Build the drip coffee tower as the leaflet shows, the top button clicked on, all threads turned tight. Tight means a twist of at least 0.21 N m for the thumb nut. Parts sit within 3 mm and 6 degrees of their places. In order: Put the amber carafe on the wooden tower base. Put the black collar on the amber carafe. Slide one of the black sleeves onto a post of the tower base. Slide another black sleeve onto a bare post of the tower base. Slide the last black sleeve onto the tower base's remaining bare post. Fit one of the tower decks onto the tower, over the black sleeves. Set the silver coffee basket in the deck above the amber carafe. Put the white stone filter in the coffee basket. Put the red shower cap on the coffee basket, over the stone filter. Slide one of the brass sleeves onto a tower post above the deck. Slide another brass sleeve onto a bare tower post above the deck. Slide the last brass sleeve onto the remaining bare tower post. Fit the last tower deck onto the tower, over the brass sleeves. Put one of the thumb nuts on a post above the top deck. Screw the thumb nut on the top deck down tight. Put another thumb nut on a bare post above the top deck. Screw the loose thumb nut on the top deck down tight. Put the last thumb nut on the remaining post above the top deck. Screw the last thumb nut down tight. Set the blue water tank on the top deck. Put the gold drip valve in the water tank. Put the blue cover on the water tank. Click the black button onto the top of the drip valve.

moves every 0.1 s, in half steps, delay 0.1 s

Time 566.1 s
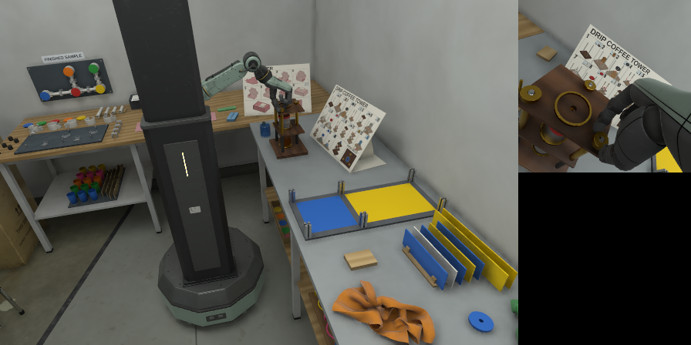C532 R516649632500600501598500519006t509538648i530573651m509554584r487550574e406619610

Rt512508498i494493497
Rt510509498
Rt505500500i497500500
Rt503498499i498503500
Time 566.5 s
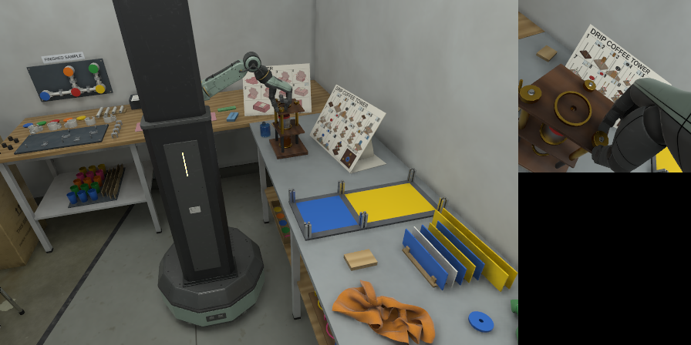C532 R516649631500600500598500519011t519535649i522576650m509554584r487550574e406619610

Rt502496500i499504500
Rt497497500i502503500
Rt490500500i509500500
Rt483505500i515495500
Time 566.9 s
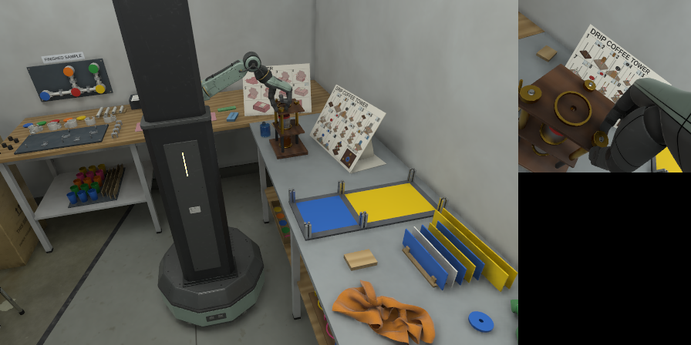C532 R516649631500600500598500519016t519531648i522579651m509554584r487550574e406619610

Rt484509500i516492500
Rt491510499i509491499
Rt500510499i501491498
Rt506510499i495491498
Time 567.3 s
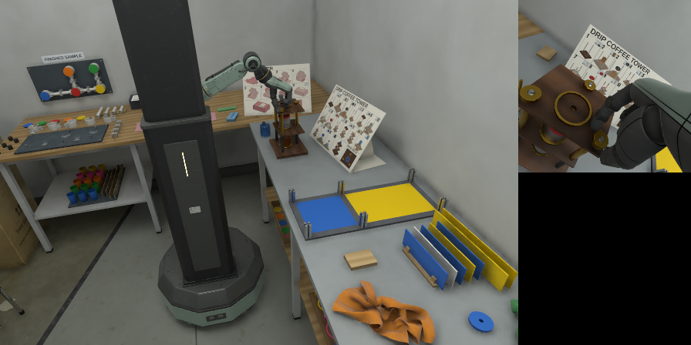C532 R516649631500600500598500519003t502540648i539571650m509554584r487550574e406619610

Rt508509499i494491498
Rt508505500i495494499
Rt508505500i495495498
R500502500t510504500i495495498
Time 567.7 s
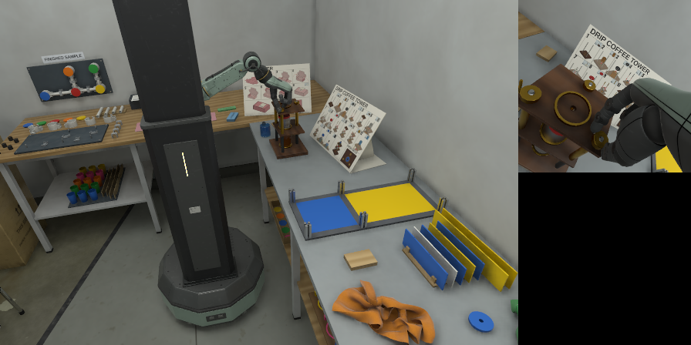C532 R516649631500600500598500519000t504542648i535569650m509554584r487550574e406619610

Rt512504499i494496498
Rt513504498i493496497
Rt514505498i492495497
Rt513507497i493494497
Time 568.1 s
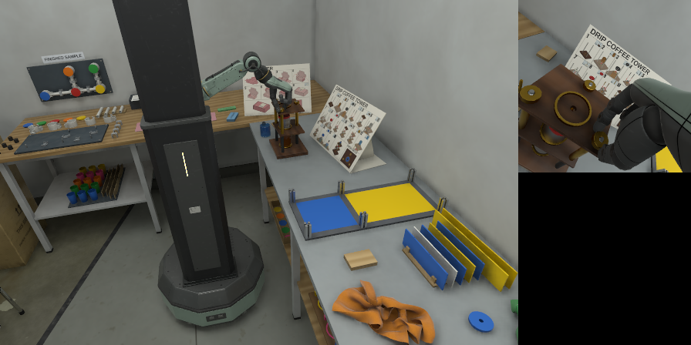C532 R516649631500600500598500519007t510537648i529573650m509554584r487550574e405619610

Rt511508498i494492498
Rt509510498i497492498
Rt504499500i498502500
Rt502496500i499504500
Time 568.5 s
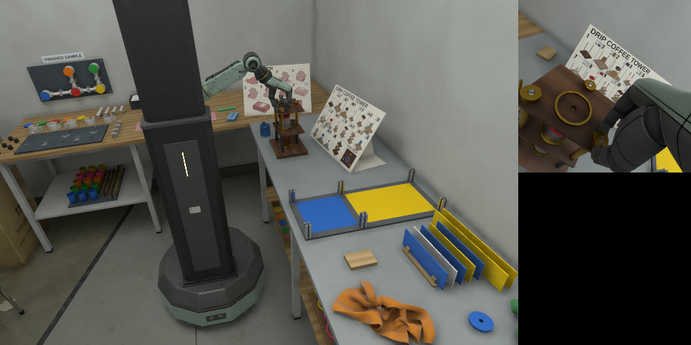C532 R516649631500600500598500519011t520535649i521576651m509554584r487550574e405619610

Rt499496500i500504500
Rt493498500i507502500
Rt486503500i514497500
Rt482508500i516492500
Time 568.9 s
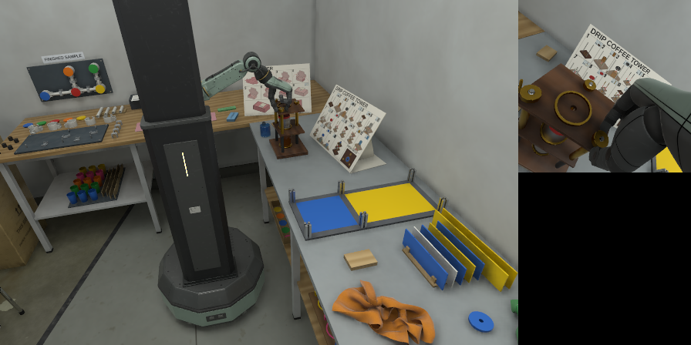C532 R516650631500600500598500519016t516531649i525580651m509554584r487550574e405619610

Rt487510499i511491499
Rt496510499i504491499
Rt504510499i497491498
Rt508509499i494491498
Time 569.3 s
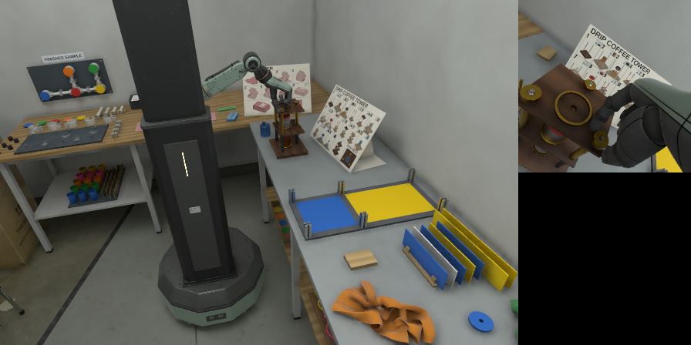C532 R516650631500600500598500519000t502542648i538569650m509554584r487550574e405619610

Rt509506500
Rt508505500i495494498
Rt509504500i495495498
Rt511504499i494496498
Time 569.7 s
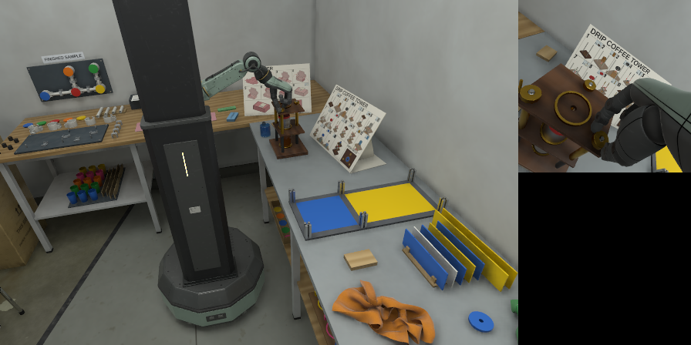C532 R516649631500600500598500519000t504542648i535569650m509554584r487550574e405619610

Rt512504498i493496497
Rt513505498i492495497
Rt513506498i493494497
Rt512508498i494493498
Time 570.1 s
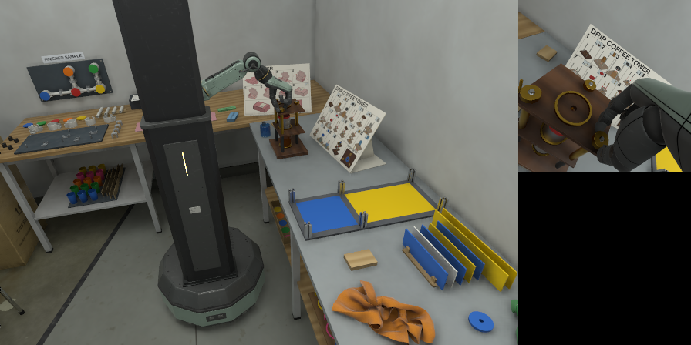C532 R516650631500600500598500519008t511536648i526574650m509554584r487550574e405619610

Rt511509498
Rt505500500i497501500
Rt503497500i499503500
Rt501496499i499504499
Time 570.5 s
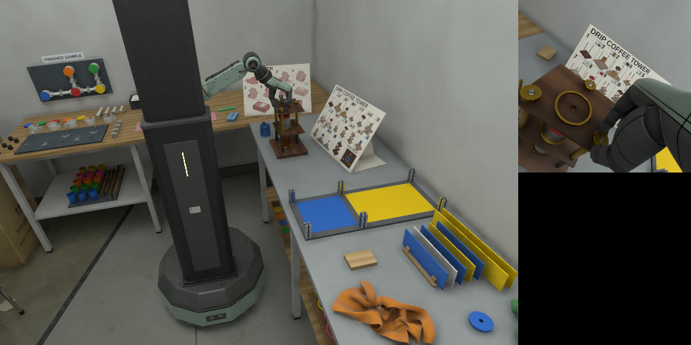C532 R516649631500600500598500519012t520534649i521577651m509554584r487550574e405619610

Rt496497499i504503499
Rt488501500i511499500
Rt483506500i516494500
Rt484509500i514491500
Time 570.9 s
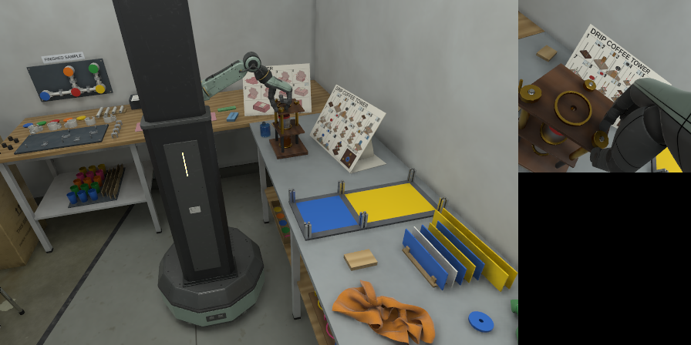C532 R516649631500600500598500519015t513532648i528579650m509554584r487550574e405619610

Rt492509500i507491500
Rt501510499i499491499
Rt507510499i494491498
Rt509506500
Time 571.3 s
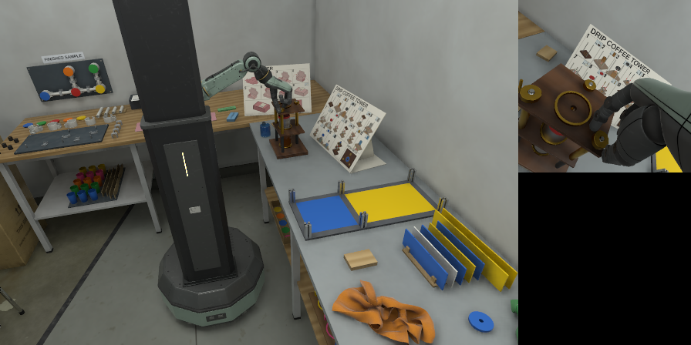C532 R516650631500600500598500519000t503542648i537568650m509554584r487550574e405619610

hold
Rt509505499i496495498
Rt510504499i494495498
Rt512504499i493496498
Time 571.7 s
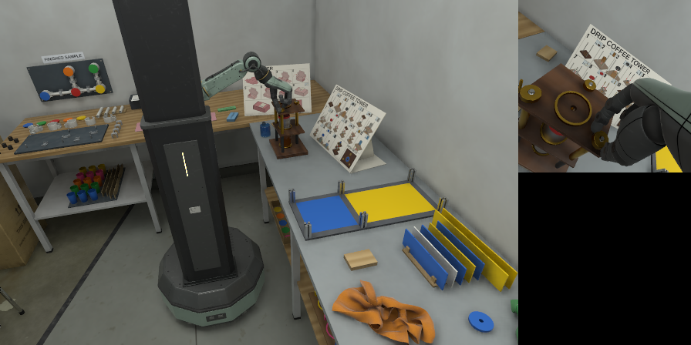C532 R516649631500600500598500519001t505541648i534570650m509554584r487550574e405619610

Rt513504498i493495497
Rt513506498i493494497
Rt512507497i493493497
Rt511509498i495492498
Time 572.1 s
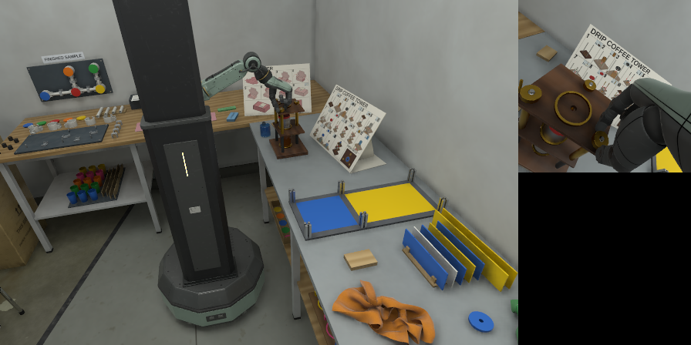C532 R516650631500600500598500519009t514536648i526575650m509554584r487550574e405619610

Rt506500500i496500500
Rt504498500i499502500
Rt502496500i499504500
Rt498497499i501503499
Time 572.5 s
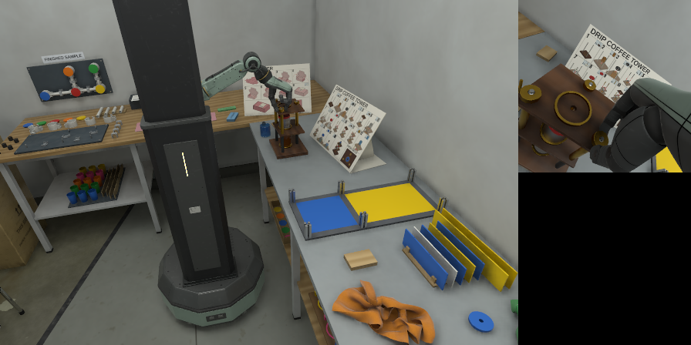C532 R516649631500600500598500519013t521533648i521577651m509554584r487550574e405619610

Rt491499500i508501500
Rt484504500i514496500
Rt483509500i516492500
Rt489510500i510491500
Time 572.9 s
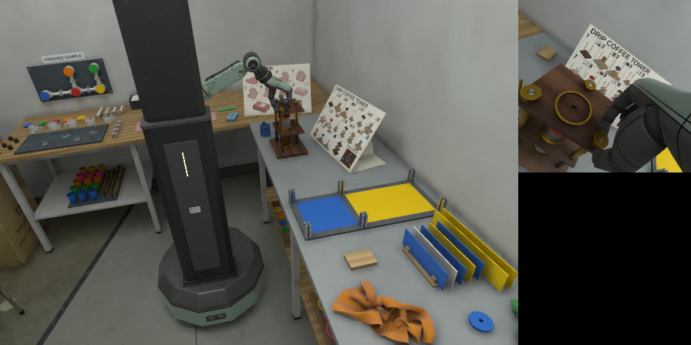C532 R516649631500600500598500519013t509533649i532577651m509554584r487550574e405619610

Rt498510499i502492499
Rt505510499i496491498
Rt508509499i494491498
Rt508505500i495494498
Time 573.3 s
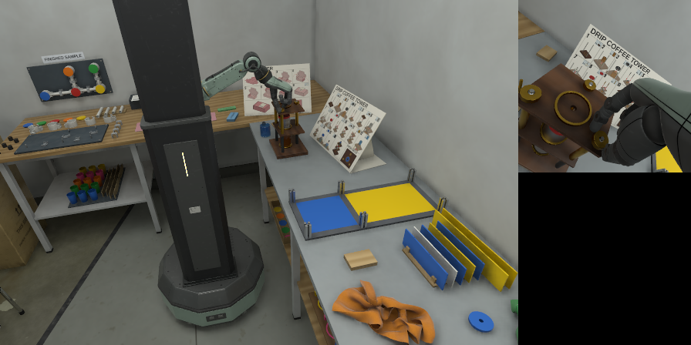C532 R516650631500600500598500519000t503543648i537568650m509554584r487550574e405619610

Rt508505500
Rt509504500i496495498
Ri496495498
Rt510504499i495495498
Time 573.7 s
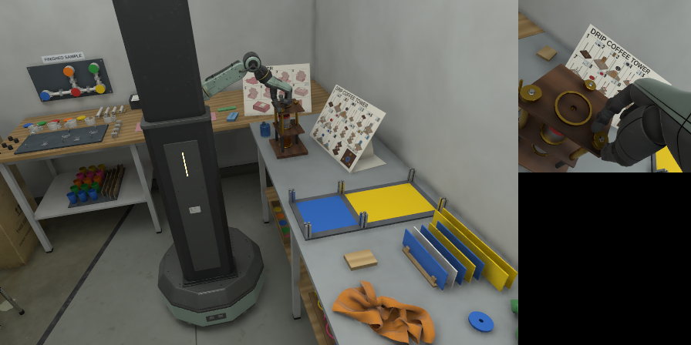C532 R516649631500600500598500519001t505541648i534570650m509554584r487550574e405619610

Rt511505499i495495498
Rt511505498i495494497
Rt510506498i495494497
hold
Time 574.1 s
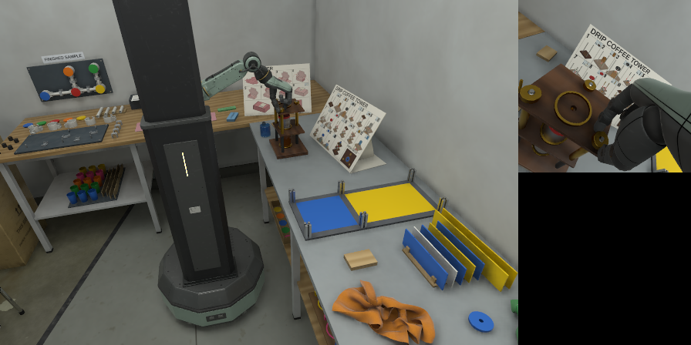C532 R516650631500600500598500519007t510537648i529573651m509554584r487550574e405619610

Rt502499500i499502500
Rt500497500i502504500
Rt498497500
Rt496499500i504501500
